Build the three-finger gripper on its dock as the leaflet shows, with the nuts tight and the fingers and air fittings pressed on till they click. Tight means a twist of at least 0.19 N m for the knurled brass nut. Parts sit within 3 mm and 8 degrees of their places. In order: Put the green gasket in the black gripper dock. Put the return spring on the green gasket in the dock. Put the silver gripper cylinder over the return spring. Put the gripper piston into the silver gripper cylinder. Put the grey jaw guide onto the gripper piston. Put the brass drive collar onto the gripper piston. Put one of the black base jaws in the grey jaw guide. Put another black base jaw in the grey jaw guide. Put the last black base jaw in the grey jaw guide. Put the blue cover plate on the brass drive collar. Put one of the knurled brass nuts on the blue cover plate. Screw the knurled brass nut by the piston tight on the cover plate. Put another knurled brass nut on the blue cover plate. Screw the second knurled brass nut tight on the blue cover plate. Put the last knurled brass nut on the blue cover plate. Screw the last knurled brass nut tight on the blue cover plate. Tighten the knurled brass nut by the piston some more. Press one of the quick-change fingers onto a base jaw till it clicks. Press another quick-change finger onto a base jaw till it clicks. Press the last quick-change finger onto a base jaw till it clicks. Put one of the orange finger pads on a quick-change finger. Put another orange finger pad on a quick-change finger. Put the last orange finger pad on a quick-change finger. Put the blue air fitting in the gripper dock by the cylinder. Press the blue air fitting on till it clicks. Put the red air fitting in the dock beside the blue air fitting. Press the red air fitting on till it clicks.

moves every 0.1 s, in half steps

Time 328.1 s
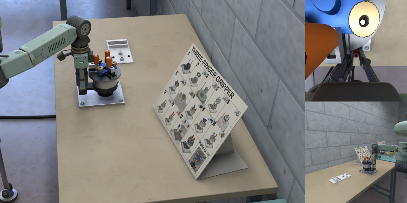C535 R439765650500600500517500402014e376716587

hold
hold
R500502500501500502510
R500498500501500502508
R500486500500500500500
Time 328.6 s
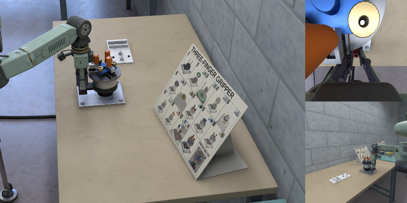C535 R439765650499600500517500401018e376716587

R500474500
R500474500
R500482500
R500490500
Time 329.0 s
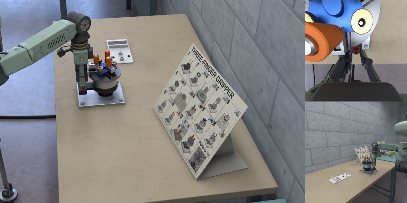C535 R439760650500600500517500402023e376714588

hold
hold
R500500500500500500477
hold
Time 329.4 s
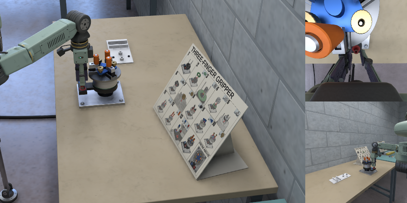C535 R439759650500600500517500401021e376713588

hold
hold
hold
hold
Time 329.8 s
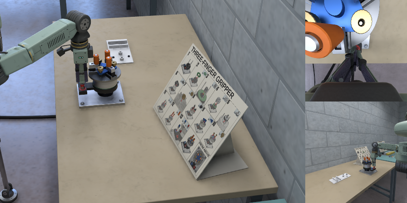C535 R439759650500600500517500401000e376713588

R500502500
R500506500
R500510500
R500514500
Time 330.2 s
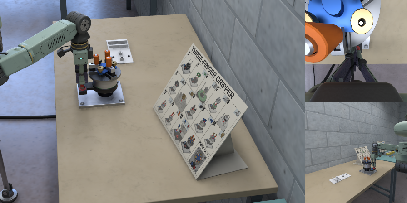C535 R439761650500600500517500401000e376714588

R500516500
R500518500
R500522500
R500524500
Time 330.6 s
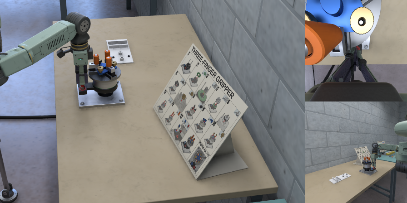C535 R439761650501600500517500401000e376714588

R500524500
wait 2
R500516500
R500506500
R500498500
R500492500500500500517
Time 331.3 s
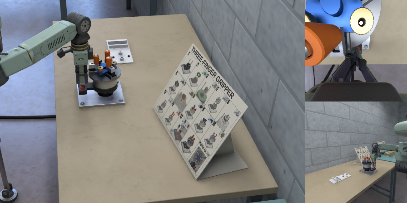C535 R439761650500600500517500401000e376714588

R500490500
hold
hold
hold
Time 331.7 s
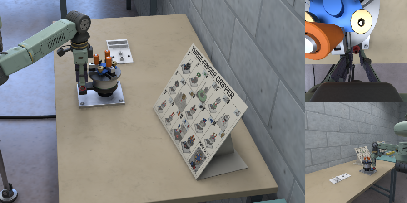C535 R439760650500600500517500401022e376714588

hold
R500502500
R500510500
R500518500
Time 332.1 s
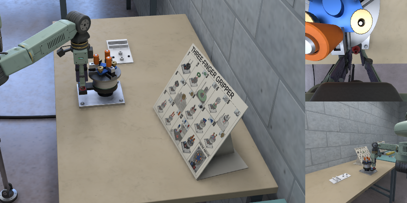C535 R439761650500600500517500401023e376714588

R500518500
R500512500
hold
hold
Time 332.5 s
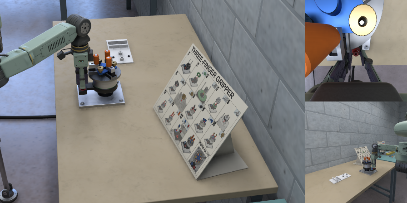C535 R439763650500600500517500401023e376715587

R500500500500500500485
hold
hold
hold
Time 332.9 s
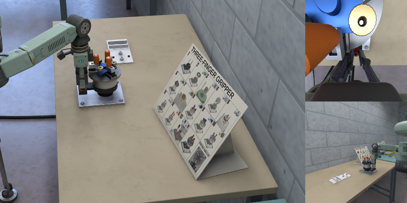C535 R439763650500600500517500401014e376715587

hold
hold
R500500500500500500494
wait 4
R500498500
R500496500
hold
R500494500
hold
hold
R500496500
R500498500500500500510
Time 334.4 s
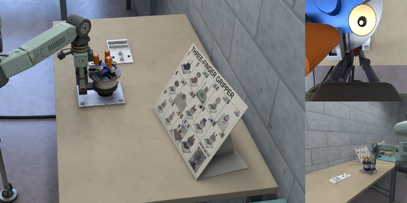C535 R439763650500600500517500401013e376715587

R500498500500500500508
hold
hold
hold
hold
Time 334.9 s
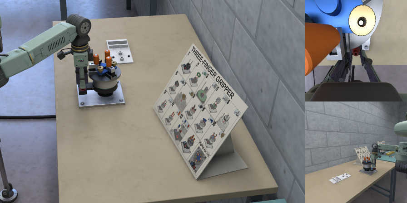C535 R440763650500600500517500401021e376715587

R500488500
R500476500
R500460500
R498450501500500500518
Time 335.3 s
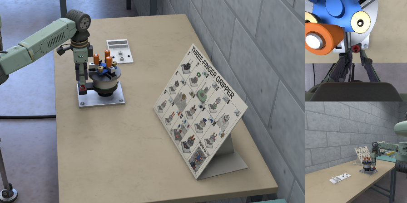C535 R440757650500600500517500401021e376713588

R488442498
R474440496
R464446492e468474496
R457454492e454458498
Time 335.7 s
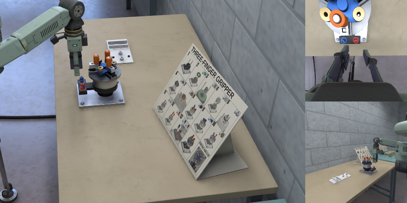C535 R434745649501600500517500401039e372707588

R458466494e445452499
R465476493e458464503
R476486495e474486500
R486492497
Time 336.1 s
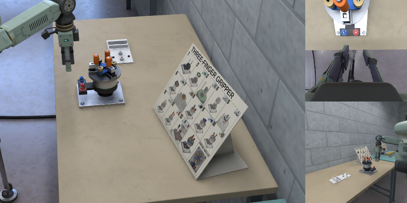C535 R427741648500600500517500401039e363701588

hold
hold
hold
hold
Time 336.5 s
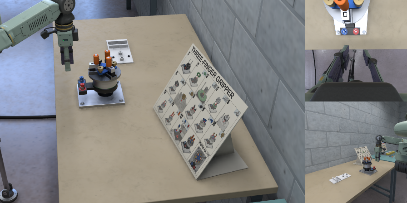C535 R427741648500600500517500401039e363700588

hold
hold
hold
hold
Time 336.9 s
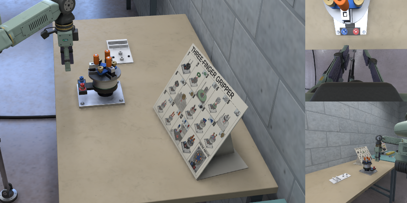C535 R427741648500600500517500401039e363700588

done
